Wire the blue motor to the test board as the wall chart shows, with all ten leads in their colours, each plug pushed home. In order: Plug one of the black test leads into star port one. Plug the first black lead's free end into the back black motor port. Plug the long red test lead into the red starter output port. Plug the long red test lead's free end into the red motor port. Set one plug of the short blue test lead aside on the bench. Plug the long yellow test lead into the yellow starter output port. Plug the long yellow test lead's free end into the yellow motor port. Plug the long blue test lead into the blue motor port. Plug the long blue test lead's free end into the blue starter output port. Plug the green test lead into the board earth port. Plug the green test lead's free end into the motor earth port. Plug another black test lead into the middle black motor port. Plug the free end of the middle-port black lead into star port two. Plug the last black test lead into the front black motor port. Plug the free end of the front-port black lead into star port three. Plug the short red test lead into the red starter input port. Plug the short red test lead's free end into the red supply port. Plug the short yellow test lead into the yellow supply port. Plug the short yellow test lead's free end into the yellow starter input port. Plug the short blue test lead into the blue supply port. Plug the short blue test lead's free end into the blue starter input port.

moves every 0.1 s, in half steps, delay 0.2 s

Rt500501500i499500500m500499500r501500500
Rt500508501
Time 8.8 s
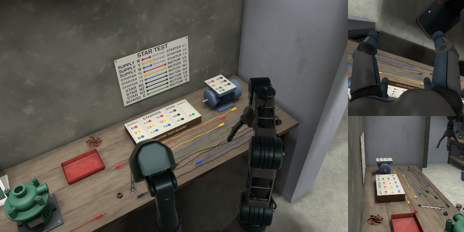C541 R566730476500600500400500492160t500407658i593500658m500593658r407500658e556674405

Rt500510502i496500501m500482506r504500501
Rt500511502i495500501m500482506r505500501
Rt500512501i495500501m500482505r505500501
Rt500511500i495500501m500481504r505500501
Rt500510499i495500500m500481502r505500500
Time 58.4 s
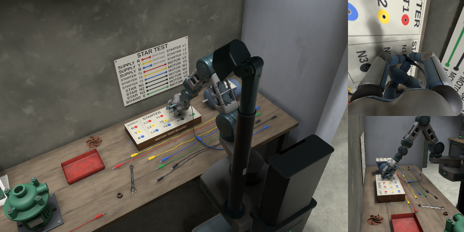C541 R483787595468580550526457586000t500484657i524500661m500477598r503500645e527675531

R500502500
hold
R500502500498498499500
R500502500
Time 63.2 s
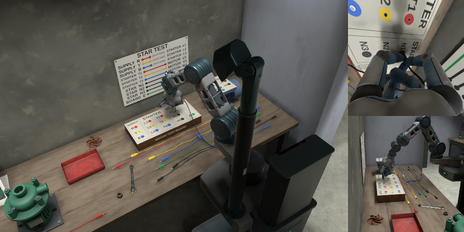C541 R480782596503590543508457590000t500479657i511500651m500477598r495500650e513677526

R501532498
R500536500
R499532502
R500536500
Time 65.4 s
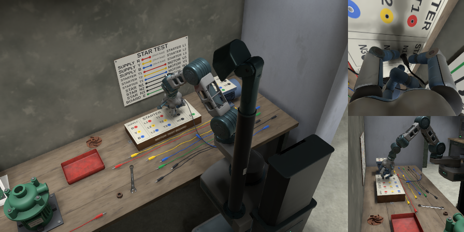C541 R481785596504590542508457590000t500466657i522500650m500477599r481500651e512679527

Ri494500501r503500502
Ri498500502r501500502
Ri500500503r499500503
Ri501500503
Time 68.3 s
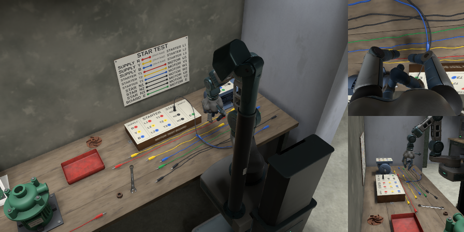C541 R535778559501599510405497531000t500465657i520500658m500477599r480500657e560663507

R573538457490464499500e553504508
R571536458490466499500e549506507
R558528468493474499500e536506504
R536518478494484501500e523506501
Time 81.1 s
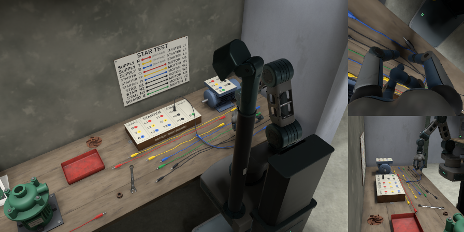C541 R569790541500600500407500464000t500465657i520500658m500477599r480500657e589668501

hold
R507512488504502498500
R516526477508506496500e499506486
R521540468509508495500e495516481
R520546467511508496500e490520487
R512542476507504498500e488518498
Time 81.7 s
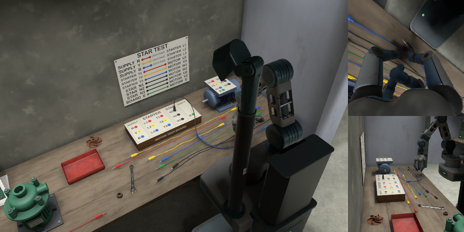C541 R571793539502600502406503466000t500465657i520500658m500477599r480500657e589669500

R505530491e488514514
R500520500e492508516
R499514502e494508510
R500512500
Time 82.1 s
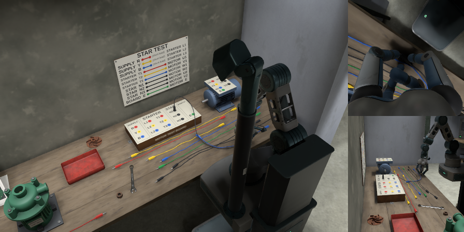C541 R574802534504600507405506470000t500465657i520500658m500477599r480500657e586673500

R500510500t500500501
hold
R500508500500500500500t500499502i501500500
Rt500498502
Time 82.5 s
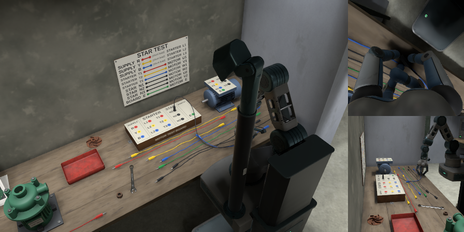C541 R574804534504600507405506470000t500466657i520500658m500477599r480500657e585674502

Rt500497502i502500499
Rt500496502i501500500
Rt500495501
R500508500t500490501i495500500r507500500
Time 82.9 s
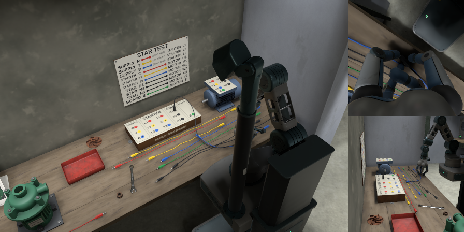C541 R574804534506600508405508470000t500466658i520500657m500477599r480500657e585674502

Rt500487500i495500500r516500492
Rt500491500i493500500r516500492
Rt500502499i493500500r515500491
Rt500507500i493500500r515500491
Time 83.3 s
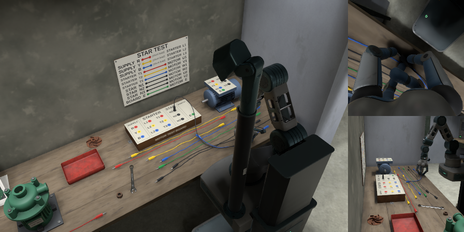C541 R574804534505600507405507470002t500455658i517500657m500477599r488500655e585674502

Rt500507500r515500491
Rt500509499
Rt500513498i495500499r511500493
Rt500515497i496500498
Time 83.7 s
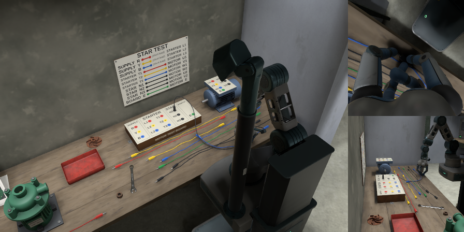C541 R574804534505600507405507470000t500458659i515500658m500477599r494500651e585674502

Rt500513497i497500497
Rt500510497i499500498
Rt500508497i499500497
hold
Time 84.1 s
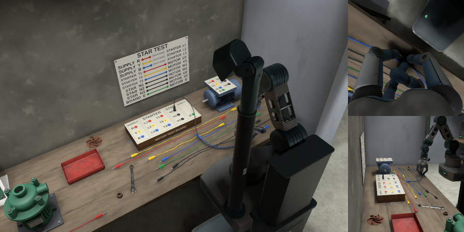C541 R574804535505600507405507470000t500465658i517500658m500477599r496500651e585674502

R498506499
R503498500
R509490502497502500500
R519490508496504499500t500493502i494500500
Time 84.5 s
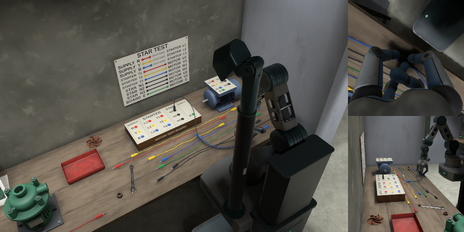C541 R574804535505600508405507470000t500466657i519500657m500477599r497500649e585674502

R527494515496502499500t500483504i493500500r508500494
R530500517493502499500t500477504i493500500r510500493
R528502516494504498500t500495501i491500499r511500492
R519508511t500506499i487500496
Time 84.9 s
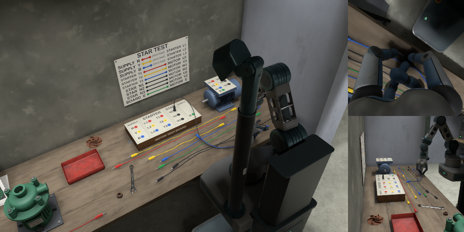C541 R579802537505600505404507471000t500458659i521500660m500477599r499500648e588673502

R510512503t500510498i486500494
R503508503500500500500t500507498i497500497
R500504503i500500498
R502504501t500502500i502500499
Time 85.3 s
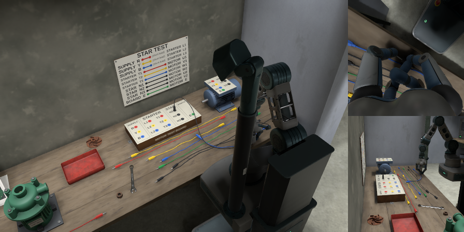C541 R582804538506600502404507473000t500460658i515500659m500477599r507500643e589675505

Ri501500498
R500500500i499500497
Ri496500498
hold
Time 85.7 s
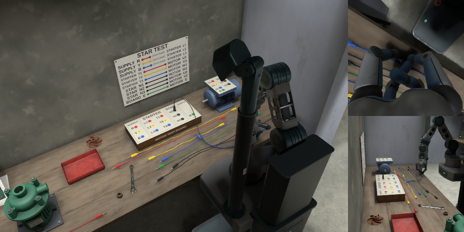C541 R582804539506600502404507473000t500463658i518500657m500477599r509500641e589675506

Ri496500500
Ri497500500
hold
R502498501i495500499
R502496501i493500498
R502496501498500499500i495500499
Ri497500499
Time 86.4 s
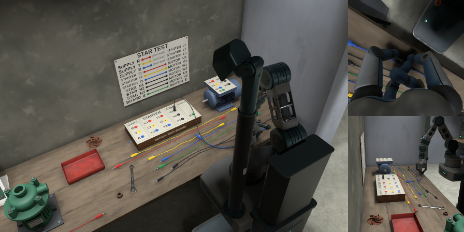C541 R582804539506600502404507473000t500463658i518500658m500477599r509500642e589675505

Ri498500499
hold
Rt500498500i504500500r496500505
Ri507500500r486500510
Ri507500499
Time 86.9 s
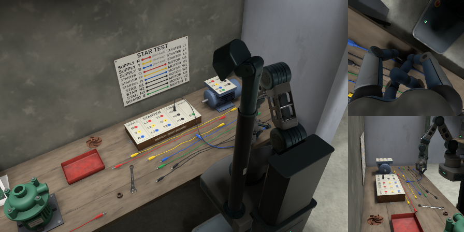C541 R583803539507600502404507473000t500463658i518500659m500477599r508500642e589675506

Ri503500499r488500507
Ri501500499r488500505
Rr487500506
Rr486500507
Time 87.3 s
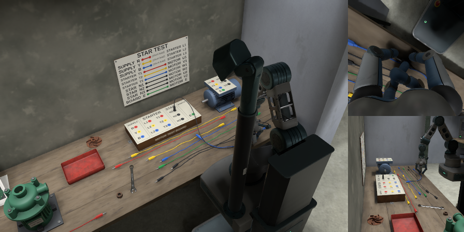C541 R583803539507600501404507473000t500461658i524500658m500477599r498500650e589674505

Rr484500508
Rr484500508
hold
Rr484500507
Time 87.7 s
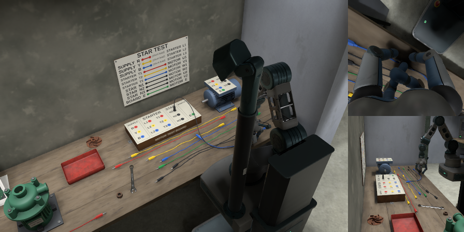C541 R583803539507600501404507473000t500461658i524500658m500477599r494500651e589674505

Rr484500507
Rr484500507
Rr484500507
R500496503500494503500r484500507
R500482503499486504500
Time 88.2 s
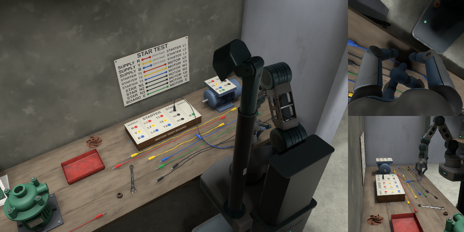C541 R583802538507600501404507473000t500461658i524500658m500477599r490500653e589674505

R495464506498480506500r486500504
R486448514496476507500r492500501
R481450520498480506500r499500499
R481462520499488504500r504500498
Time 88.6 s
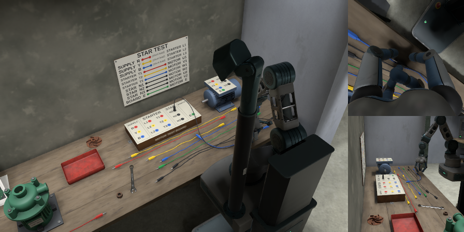C541 R582797540503600501408503462000t500461658i524500658m500477599r473500660e592672502

R486480514
R494492508499498502500
Rr502500499
hold
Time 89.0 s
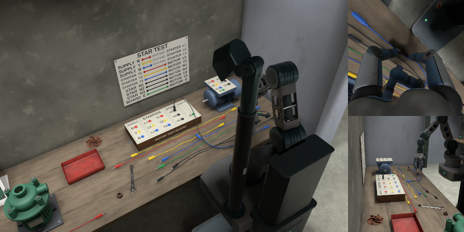C541 R578790543500600501411500455000t500461658i524500658m500477599r474500658e593669499

hold
hold
hold
Rt500504500i496500500r504500500
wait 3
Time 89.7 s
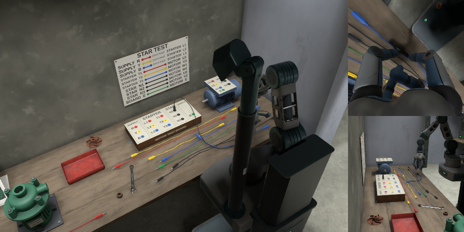C541 R578790543500600500411500454000t500463658i522500658m500477599r477500658e593670499

Rr501500500
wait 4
R476502522500484500500
R455502541500472500500
R463502535498478499500
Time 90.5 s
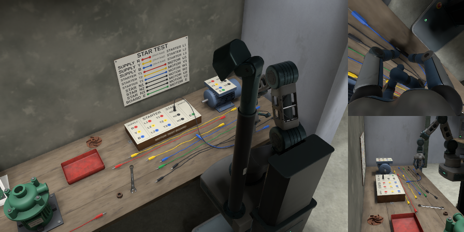C541 R578790543500600500412500453000t500465658i520500658m500477599r480500658e593670499

hold
hold
hold
hold
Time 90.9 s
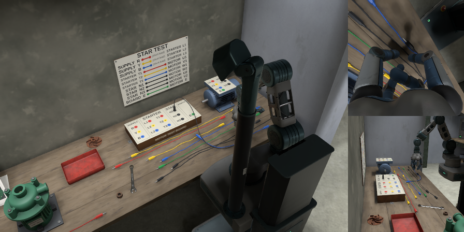C541 R572790549500600500418500442000t500465658i520500658m500477599r480500658e589671505

hold
hold
R509514489503502497500
R517528480505502494500
R522542474506502492500
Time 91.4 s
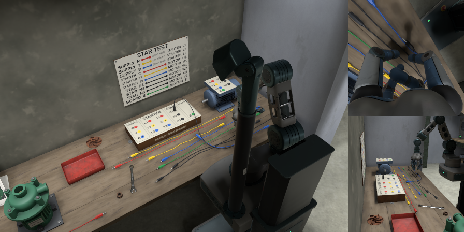C541 R572790549500600500418500442000t500465658i520500658m500477599r480500658e590671505

R523548475506504492500
R516542484e492516506
R505528494e495514506
R501518498
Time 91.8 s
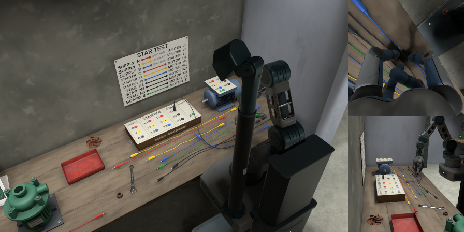C541 R576799544505600503417506444000t500465658i520500658m500477599r480500658e588673506

R499514502
R500512500
R498510499t500501500
R498510499t500501500
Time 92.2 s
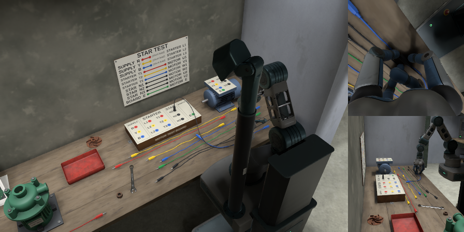C541 R577803544506600504417507445000t500465658i520500658m500477599r480500658e586676508

hold
hold
Ri496500500r507500500
Rr516500492
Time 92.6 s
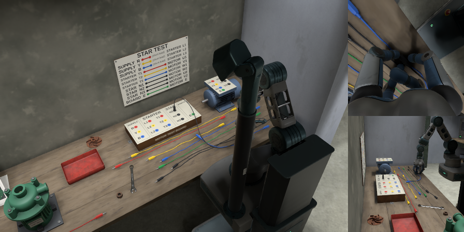C541 R577804544507600505417508445000t500466657i520500658m500477599r480500658e586676508

Rr516500492
Ri498500500r516500491
Ri496500500r515500491
Ri494500499r515500491
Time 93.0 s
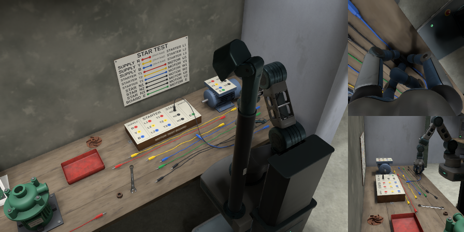C541 R577804544507600505417509445000t500466657i518500658m500477599r488500655e586676508

R500508497499498502500i492500498r515500491
Ri490500497
Ri489500496
Ri487500495
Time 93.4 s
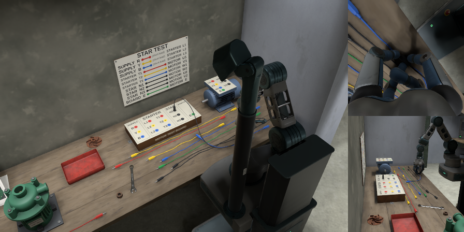C541 R577804544507600505417508445000t500466657i518500659m500477599r490500654e586676508

hold
hold
Ri497500498
Rt500500499i496500497
hold
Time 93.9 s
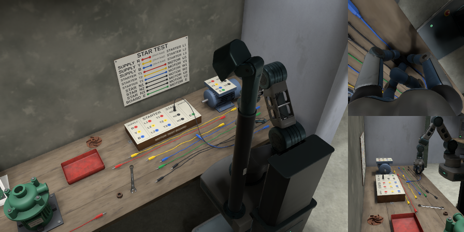C541 R577804544507600505417508444000t500466657i517500659m500477599r490500654e586676508

Ri492500496r514500491
Ri489500495
Ri487500495
hold
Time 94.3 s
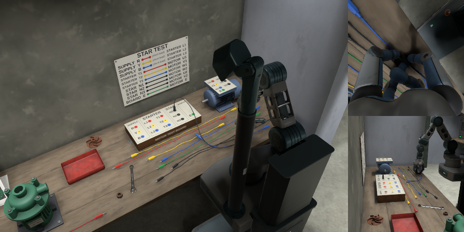C541 R577804544507600505417508444000t500466656i519500658m500477599r491500654e586676509

hold
hold
R500490497
R498472499499500502500
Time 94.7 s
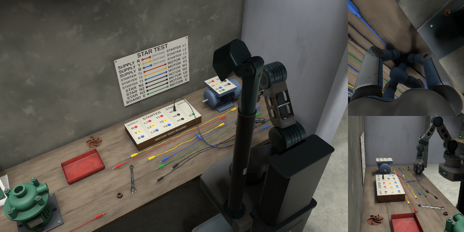C541 R577804544507600505417508444000t500465656i518500658m500477599r491500654e586676509

R500458500t500500501i494500498
R500458503i489500496r511500493
R500474503499500502500t500500501i485500493r511500492
Rr511500492
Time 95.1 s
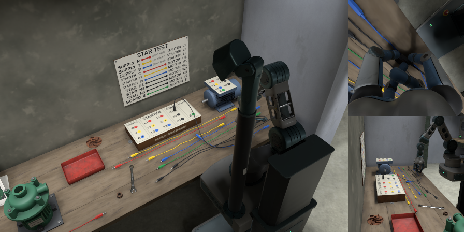C541 R577799544506600504417507444000t500466657i521500660m500477599r496500651e588673505

Rr511500492
Rr511500492
hold
Rt500511500i491500496
